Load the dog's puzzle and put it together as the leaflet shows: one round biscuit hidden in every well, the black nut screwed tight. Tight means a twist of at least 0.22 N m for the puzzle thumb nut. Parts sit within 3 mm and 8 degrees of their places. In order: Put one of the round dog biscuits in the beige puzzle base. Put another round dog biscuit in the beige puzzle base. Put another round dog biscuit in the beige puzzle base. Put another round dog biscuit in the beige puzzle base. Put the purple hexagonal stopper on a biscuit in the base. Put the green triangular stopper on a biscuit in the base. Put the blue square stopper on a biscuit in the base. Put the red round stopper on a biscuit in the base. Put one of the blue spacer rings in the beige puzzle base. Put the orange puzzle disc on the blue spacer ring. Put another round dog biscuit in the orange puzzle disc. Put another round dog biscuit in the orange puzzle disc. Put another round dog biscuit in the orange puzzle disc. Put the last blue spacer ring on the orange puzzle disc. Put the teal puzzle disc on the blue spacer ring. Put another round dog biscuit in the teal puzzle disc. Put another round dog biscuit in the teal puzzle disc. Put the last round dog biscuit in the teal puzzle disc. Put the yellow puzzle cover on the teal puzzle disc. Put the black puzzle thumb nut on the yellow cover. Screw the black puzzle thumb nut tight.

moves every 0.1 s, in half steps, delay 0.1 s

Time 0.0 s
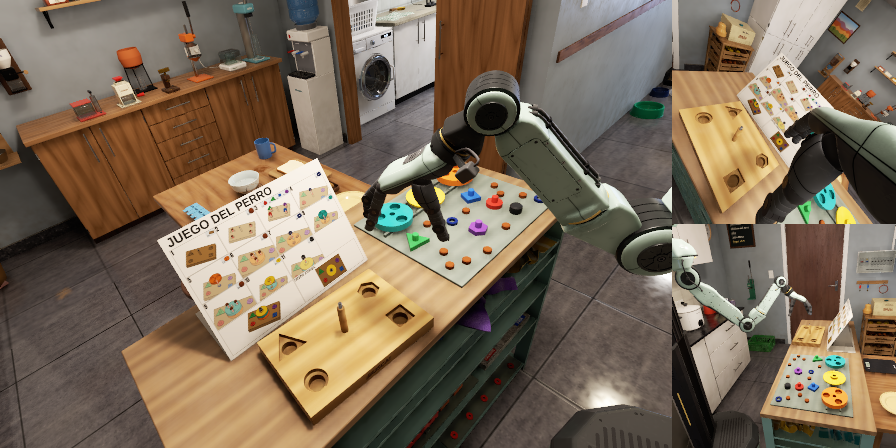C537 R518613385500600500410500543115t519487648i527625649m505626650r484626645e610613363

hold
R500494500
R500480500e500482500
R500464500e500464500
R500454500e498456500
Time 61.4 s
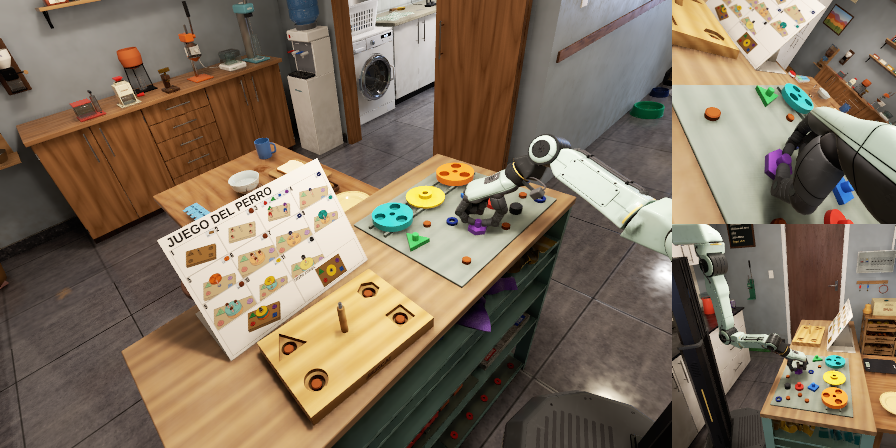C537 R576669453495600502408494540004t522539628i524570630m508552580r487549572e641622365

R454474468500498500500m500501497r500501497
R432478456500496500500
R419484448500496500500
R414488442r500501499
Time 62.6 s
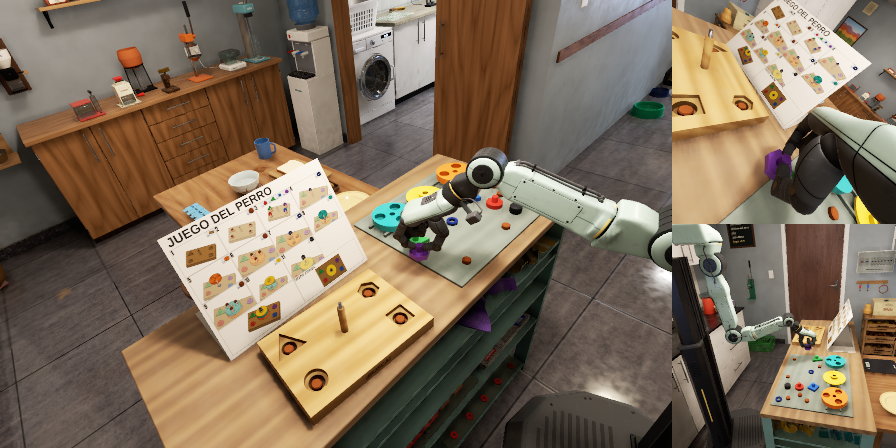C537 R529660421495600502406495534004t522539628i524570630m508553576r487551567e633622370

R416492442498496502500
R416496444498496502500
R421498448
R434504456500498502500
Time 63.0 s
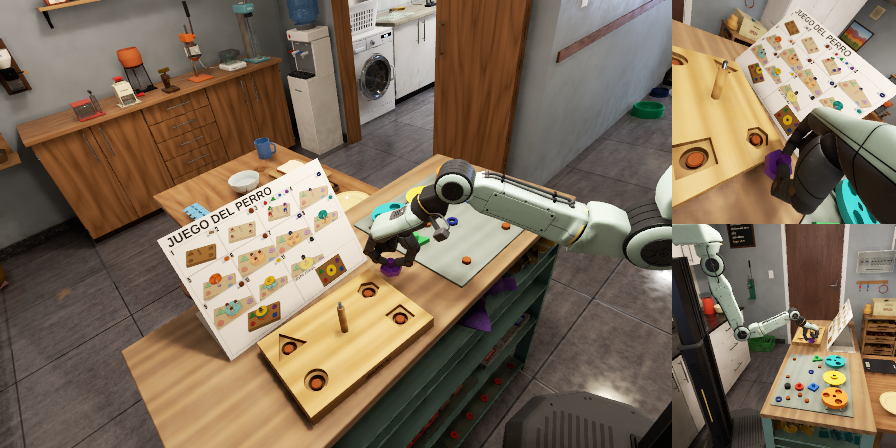C537 R510659409496600502405496531004t522539628i524570630m508553576r487551567e621620372

R452510468500496502500
R471514481
R489514491
R498508498
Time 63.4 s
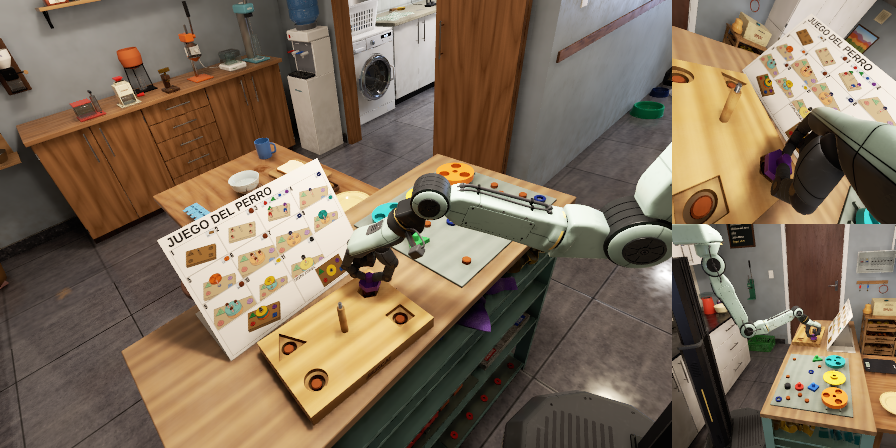C537 R499660402496600502405495530004t522539628i524570630m508553576r487551567e613618372

hold
hold
hold
R496504501500498500500
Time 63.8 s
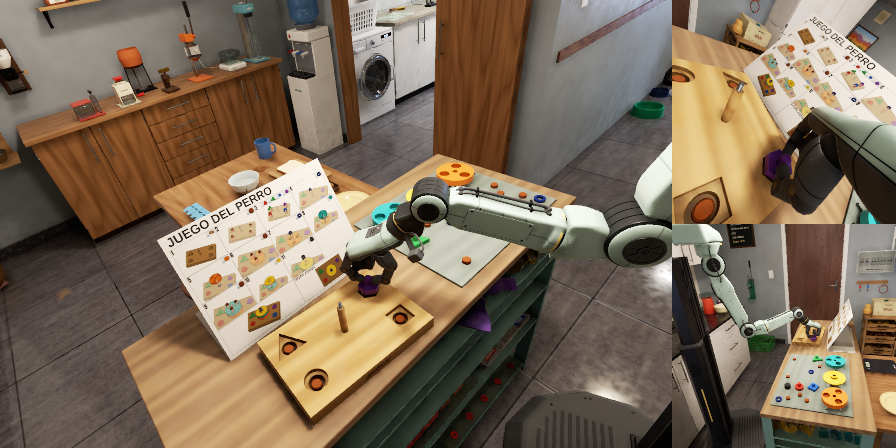C537 R498662401495600502405495530004t522539628i524570630m508553576r487551567e613618372

R494508503500494500500
R496508502
R498508500
R500510500
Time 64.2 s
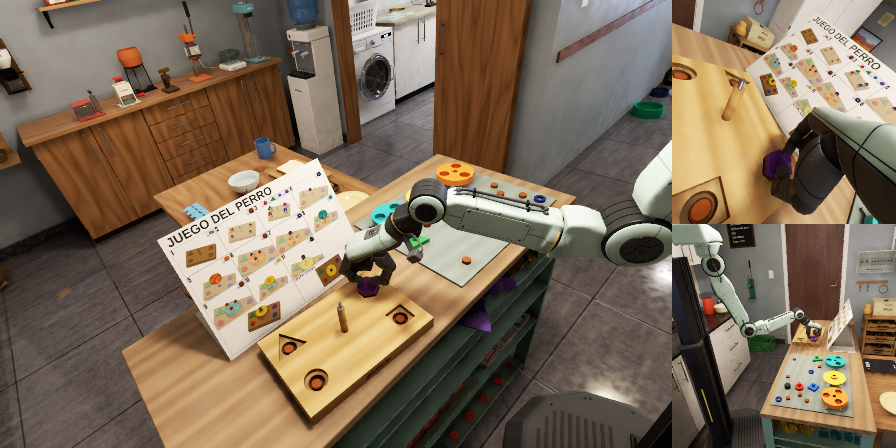C537 R497663401495600502404495527004t522539628i524570630m508553576r487551567e612618373

R500512500
R500512500
R500500500
hold
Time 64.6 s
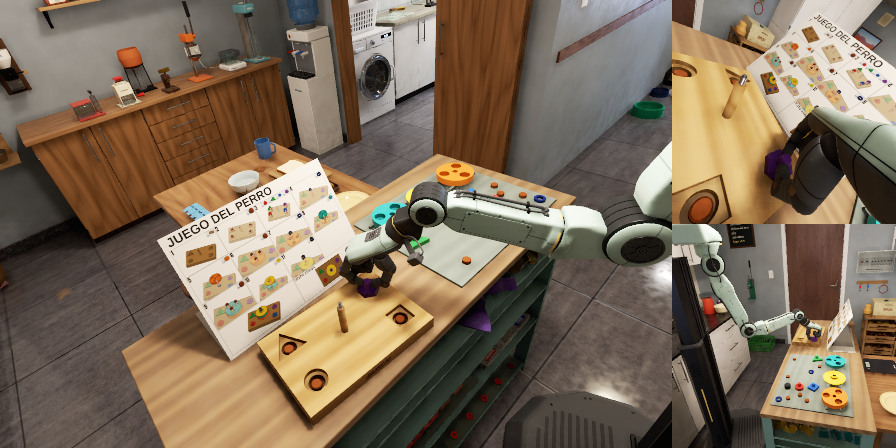C537 R498665401495600501404495527004t522539628i524570630m508553576r487551567e613618373

hold
hold
hold
hold
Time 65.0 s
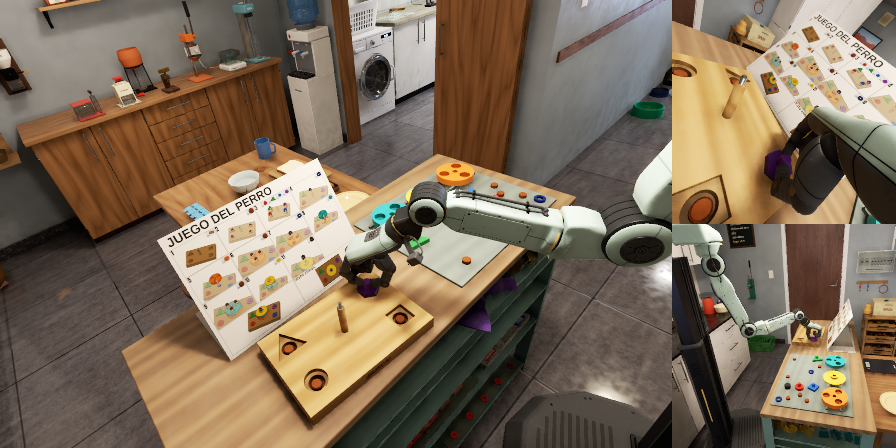C537 R497665401495600502404495527004t522539628i524570630m508553576r487551567e613618373

hold
R500502498
R500506498
R500508498
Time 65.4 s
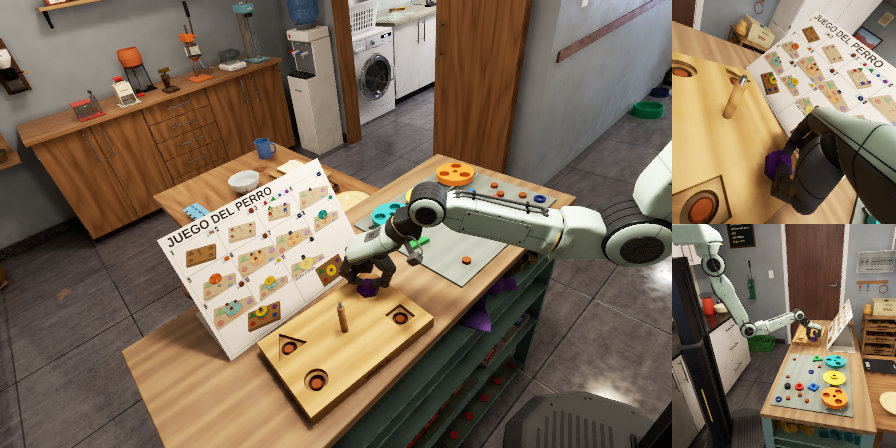C537 R497665401495600502404495527004t522539628i524570630m508553576r487551567e613618373

R500508498t501506498i501495498
R500506500t500502499i500498499
Rt500499500i500500499
Ri500501500
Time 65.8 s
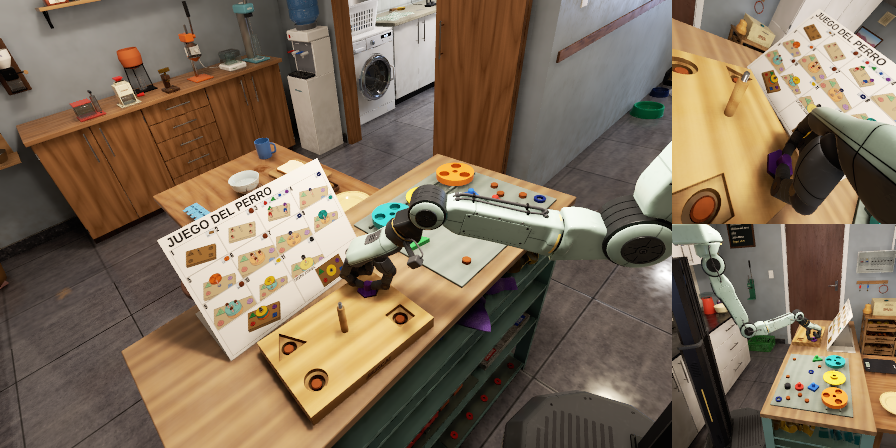C537 R497667401495600502404495527005t522538628i524571630m508553576r487551567e613618373

Rt500499500
Rt500499500i500501500
Rt500498500i500502500
Rt500494501i499507500m500499503r500499502
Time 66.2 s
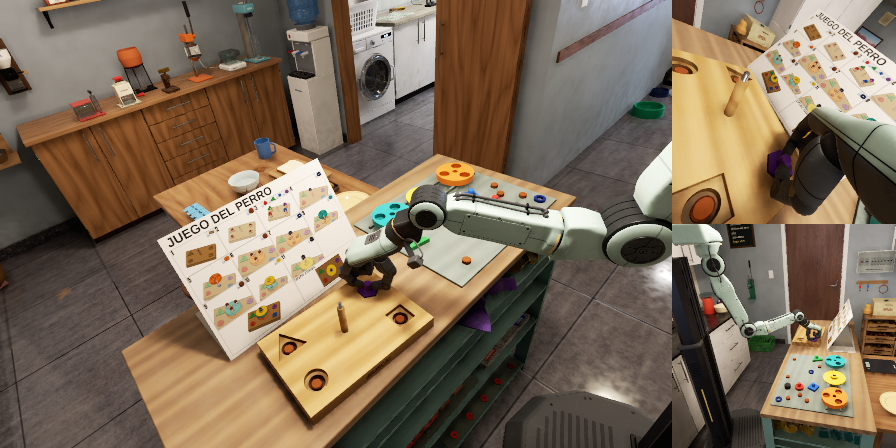C537 R497667401495600502404495527008t522536628i524572630m508553576r487551567e613618373

Rt500495500m500499507r500499506
Rt500499500m500498509r500497508
Rt500502500m500500507r500498508
Rm500501506r500499506
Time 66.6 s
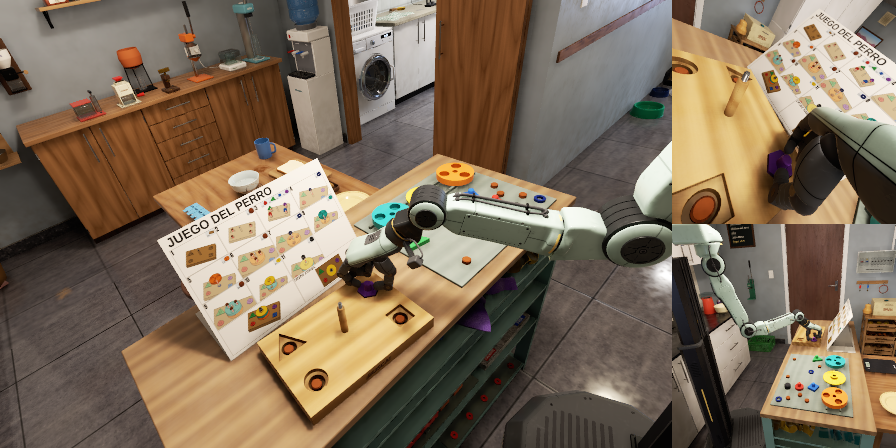C537 R497667401495600502404495527014t522532629i523579630m508551584r487549575e613618373

hold
Rm500500503
hold
hold
R502488502
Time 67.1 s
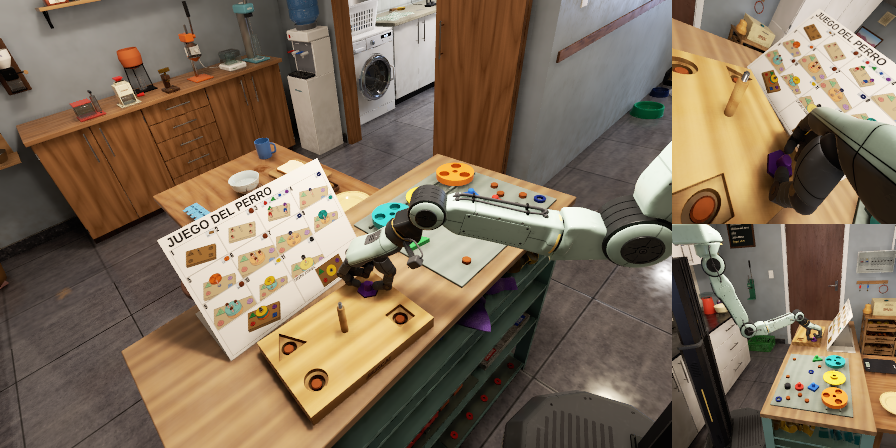C537 R497667401495600502404495527013t522534629i523579630m508552589r487548579e613618373

R507476507t500498500i500502500
R519468524
R533468540t500498500
R548478560
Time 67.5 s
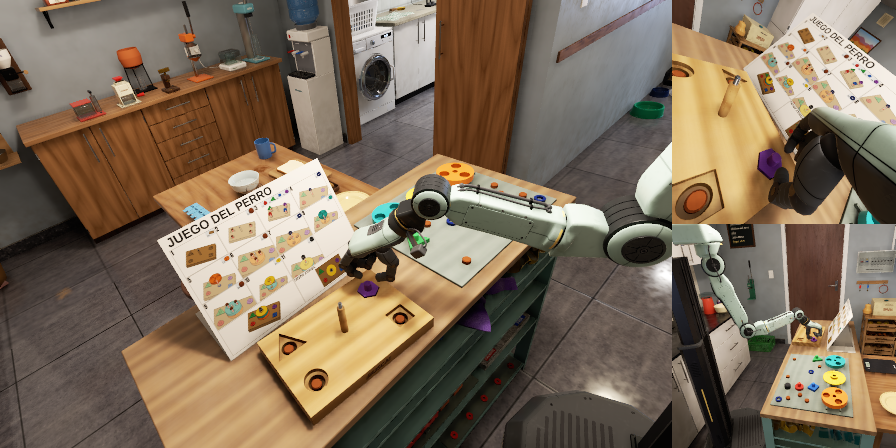C537 R500661405495600502404494527015t522532629i523581631m508552590r487548579e614618373

R560490573
R562500579
R562504579
R564510578500502498500
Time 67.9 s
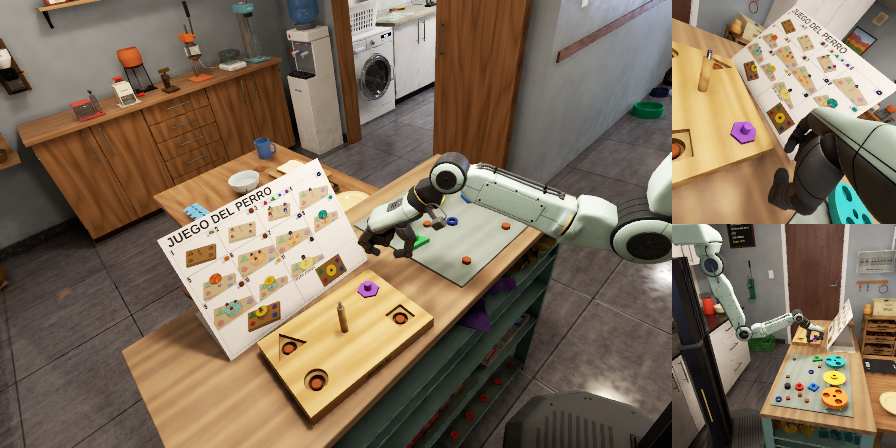C537 R513659421494600501404494527016t522532629i523581631m508552590r487548579e620619375

R562510579
R562512577
R559512571
R548512560
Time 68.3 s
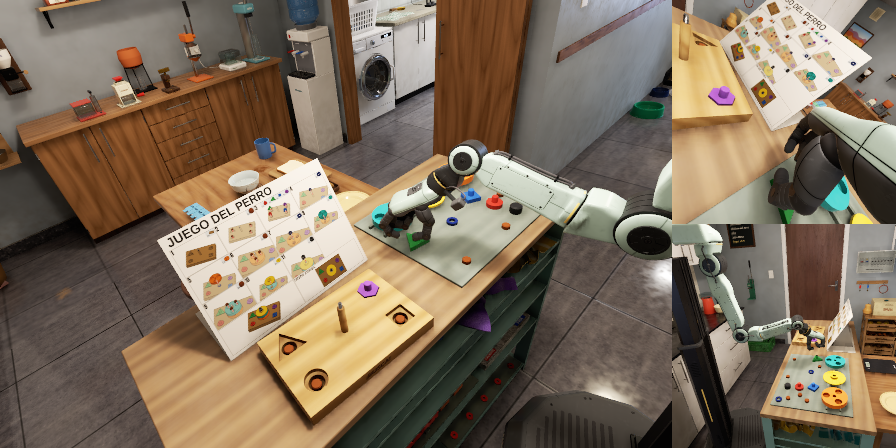C537 R525661435495600501404495528016t522532629i523581631m508552590r487548579e625620378

R536514546500502500500
R524514529
R514510514
R505506505
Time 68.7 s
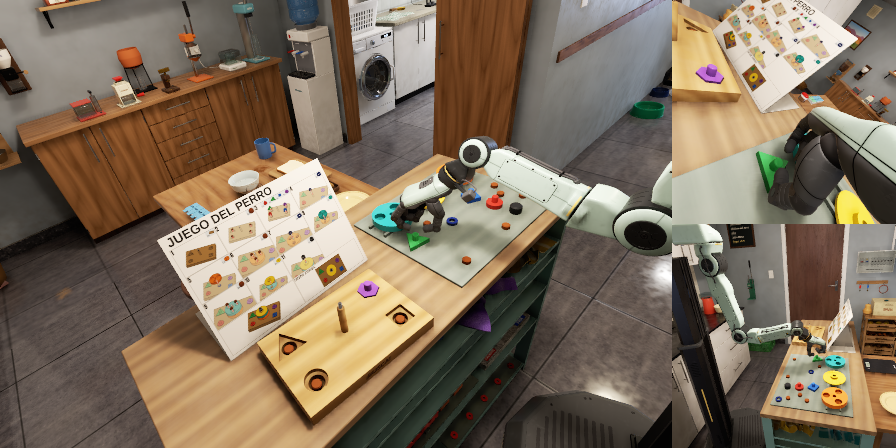C537 R534664446494600501404494528016t522532629i523581631m508552590r487548579e627620380

hold
R500500500
hold
R498500500t500502500i500498500
R492506499t500501500i500499500
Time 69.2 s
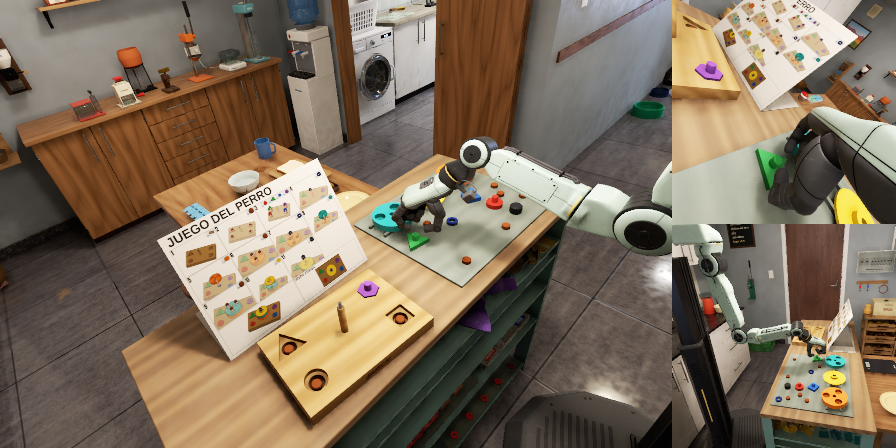C537 R535665447495600501404495528016t522532629i523581631m508552590r487548579e627620380

R485514496t500503499i500497499m500500498r500500499
R488522498t500502500i500498500m500501500r500500501
R496524499t500501500i500498500r500500501
R500518500t500503499i500497499m500500498r500500498
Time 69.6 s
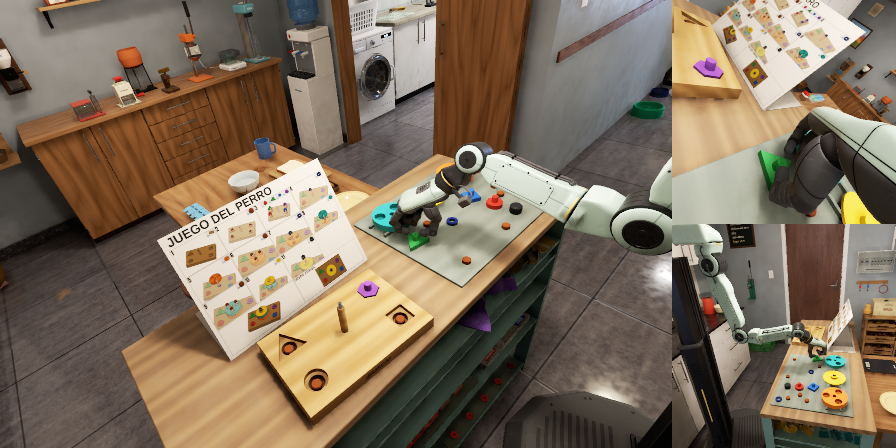C537 R532669446495600501404495528012t522534629i523578630m508553589r487548579e626620381

R500510500t500501500i500498500m500500501r499500500
R500504500t500503500i500496500r500500501
R500502500t500503501i500496501
Rt500503500i501495500
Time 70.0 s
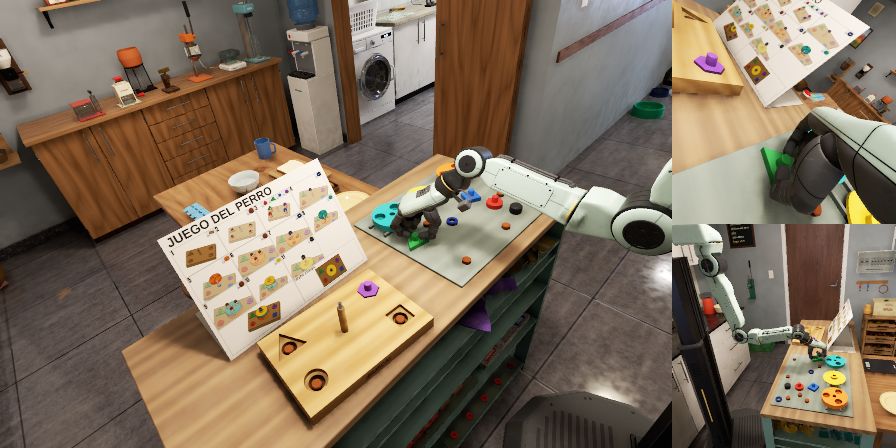C537 R532671446495600501404495528008t522537629i524574630m508553590r486548580e626620380

Rt500503500i501495500
Rt500499499i500499499
Rt500502498i500497498m500500497r500500498
Rt501505497i501495497m500499496r500500496
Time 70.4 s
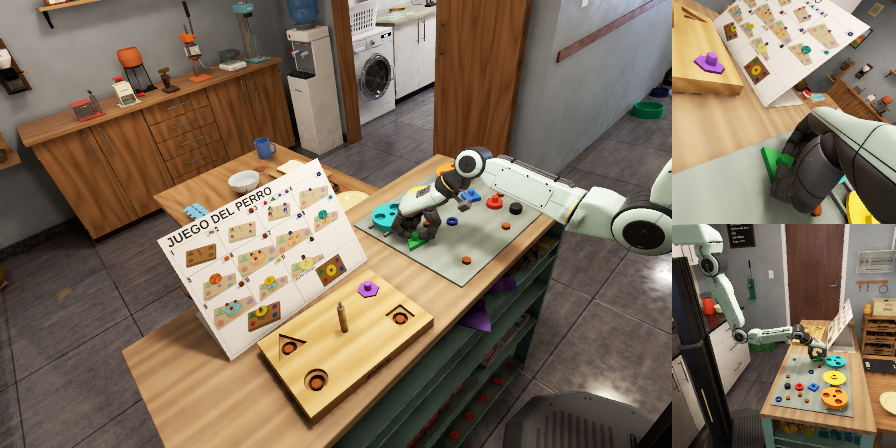C537 R532671446495600501404495528006t522537629i524572631m508553590r487548580e626620380

Rt501506497
Rt501507498i501493498m500500496r500500496
Rm500500496r500500497
R500496498m500500496r500500497
